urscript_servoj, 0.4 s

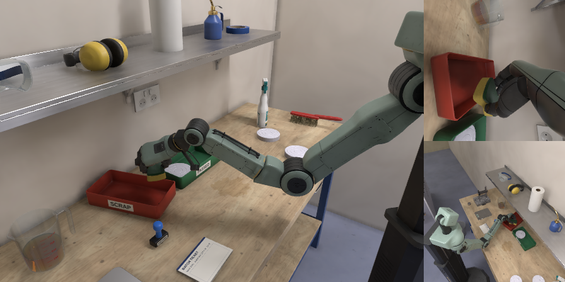R joints -69 35 83 -9 -65 -40, 399 696 133, 61 12 -78, -11 99 6, 37, tips 19 23 149, 28 79 151, 5 78 150, -16 71 145. Torso joints 684. Camera -588 652 742, 87 -15 -46, -17 -98 0
servoj([-1.2084, 0.6169, 1.4465, -0.1654, -1.1320, -0.6970])
rq_move(173)
set_thumb([0.019, 0.023, 0.149])
set_index([0.028, 0.079, 0.151])
set_middle([0.005, 0.078, 0.150])
set_ring([-0.016, 0.071, 0.145])
set_torso([0.684])

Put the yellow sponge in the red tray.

servoj([-1.2840, 0.7672, 1.0682, -0.3976, -0.9535, -0.4018])
rq_move(206)
set_thumb([0.019, 0.031, 0.148])
set_index([0.027, 0.075, 0.150])
set_middle([0.005, 0.075, 0.149])
